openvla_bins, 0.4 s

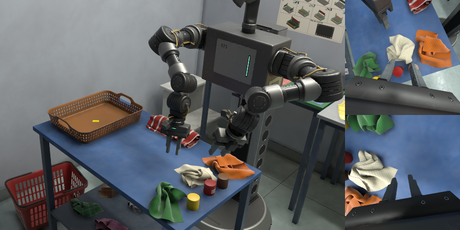R 1 146 1592, -11 94 31, -95 -20 26, 30. L 169 139 1459, -37 60 71, 92 14 37, 40. Base. Camera 947, 7 -88 -47

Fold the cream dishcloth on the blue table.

141 148 125 124 103 119 69 127 126 124 170 96 114 93 128 128 128
